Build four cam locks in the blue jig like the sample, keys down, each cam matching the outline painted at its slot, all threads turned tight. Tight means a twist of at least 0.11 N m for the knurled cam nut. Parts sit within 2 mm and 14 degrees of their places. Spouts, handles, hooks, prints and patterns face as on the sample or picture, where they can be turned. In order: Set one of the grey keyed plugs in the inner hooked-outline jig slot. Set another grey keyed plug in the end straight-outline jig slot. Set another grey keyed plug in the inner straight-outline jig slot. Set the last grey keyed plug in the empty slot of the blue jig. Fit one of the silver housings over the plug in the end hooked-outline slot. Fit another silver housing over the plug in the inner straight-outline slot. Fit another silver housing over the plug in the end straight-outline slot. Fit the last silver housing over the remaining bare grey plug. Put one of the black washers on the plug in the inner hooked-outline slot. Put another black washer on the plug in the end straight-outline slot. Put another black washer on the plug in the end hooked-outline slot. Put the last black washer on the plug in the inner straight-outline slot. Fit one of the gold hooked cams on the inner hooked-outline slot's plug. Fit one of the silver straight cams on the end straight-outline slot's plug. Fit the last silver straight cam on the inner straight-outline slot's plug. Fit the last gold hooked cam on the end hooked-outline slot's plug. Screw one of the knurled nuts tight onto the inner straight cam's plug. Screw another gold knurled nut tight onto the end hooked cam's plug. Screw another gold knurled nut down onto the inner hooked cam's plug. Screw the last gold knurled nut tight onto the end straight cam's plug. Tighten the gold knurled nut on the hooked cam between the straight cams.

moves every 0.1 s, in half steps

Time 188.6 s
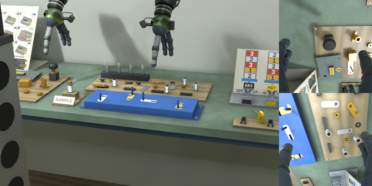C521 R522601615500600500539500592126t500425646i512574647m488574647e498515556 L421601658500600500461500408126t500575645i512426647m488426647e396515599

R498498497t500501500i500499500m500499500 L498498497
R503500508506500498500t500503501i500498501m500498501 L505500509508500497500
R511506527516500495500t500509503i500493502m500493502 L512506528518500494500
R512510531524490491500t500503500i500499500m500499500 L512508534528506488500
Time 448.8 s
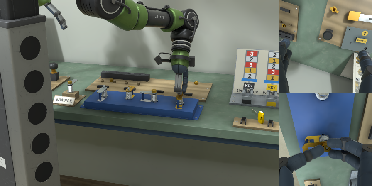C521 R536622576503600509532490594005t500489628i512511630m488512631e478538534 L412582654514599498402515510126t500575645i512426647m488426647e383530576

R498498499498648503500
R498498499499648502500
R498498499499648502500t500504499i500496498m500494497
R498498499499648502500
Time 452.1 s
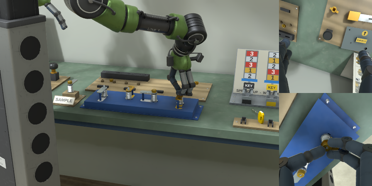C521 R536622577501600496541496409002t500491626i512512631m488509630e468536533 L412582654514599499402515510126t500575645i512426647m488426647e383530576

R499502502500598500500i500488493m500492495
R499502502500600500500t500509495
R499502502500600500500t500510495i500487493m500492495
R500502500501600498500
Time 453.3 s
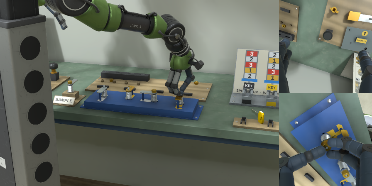C521 R537622577498600498434497425002t500491626i512512632m488508630e458533523 L412582654514599499402515510126t500575645i512426647m488426647e383530576

hold
hold
hold
R497502501500492500500
R497502501500482500500
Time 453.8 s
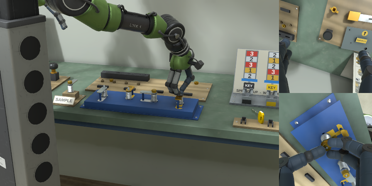C521 R537622577498600498433497426002t500491626i512512632m488508630e458533523 L412582654514599499402515510126t500575645i512426647m488426647e383530576

R497502501500476500500
R497502501500474500500t500508496i500489494m500493496
R500502500500474500500t500503499i500496498m500498499
R500502500500478500500t500499500i500501500m500501500
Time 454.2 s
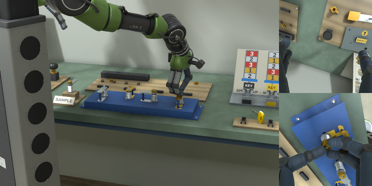C521 R536622577498600497444497417002t500491626i512512632m488508630e458533524 L412582654515599499402515510126t500575645i512426647m488426647e382530576

R500502500502484501500t500498500i500502500m500503500
Rt500496500i500504500m500504500
Rt500495500i500505500m500505500
Rt500495501m500505501
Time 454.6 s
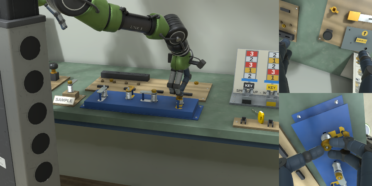C521 R536622577498600498449497414008t500488626i512516632m488511630e458533525 L412582654514599499402515510126t500575645i512426647m488426647e382530576

Rm500504500
Rt500498502i500500499m500504500
Rt500498502
Rt500498502i500499499
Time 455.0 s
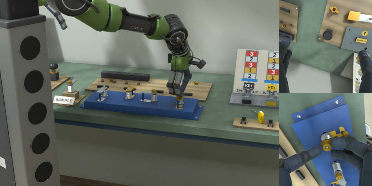C521 R536622577498600498450497414014t500485627i512518631m488515630e458533525 L412582654514599499402515510126t500575645i512426647m488426647e382530576

hold
Rt500498501
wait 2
R499478502t500499500i500501500m500501500
R502460508498496499500
R512456537498484499500
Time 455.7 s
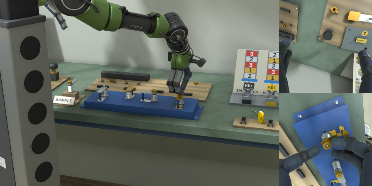C521 R536621577498600498450497414018t500482629i512517631m488517630e458533525 L412582654514599498402515510126t500575645i512426647m488426647e383530576

R522466568500472500500
R534486597500460500500
R540502616502454501500
R544514625502450501500
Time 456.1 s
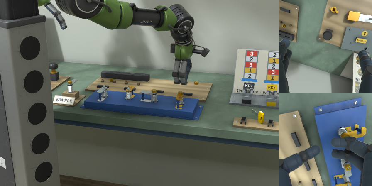C521 R541617589499600497466497406019t500482629i512518631m488517630e467536527 L412582654515599499402515510126t500575645i512426647m488426647e383530576

R543518630504448501500
R541518629504448501500
R541518629504448501500
R543518627503448499500
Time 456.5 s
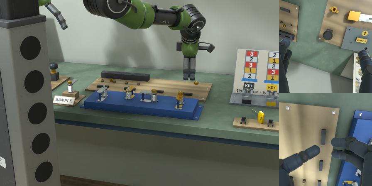C521 R547620609500600498493498400019t500482629i512518631m488517630e484538539 L412582654514599499402515510126t500575645i512426647m488426647e383530576

R543518630503448499500
R541520629503448499500
R542522624504450501500
R533532602503458502500
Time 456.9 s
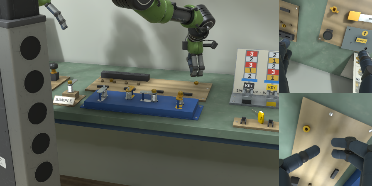C521 R554623629500600499521499402019t500482629i512518631m488517630e501535556 L412582654514599498402515510126t500575645i512426647m488426647e382530576

R524538572503470502500
R512532539502482501500
R503520517
hold
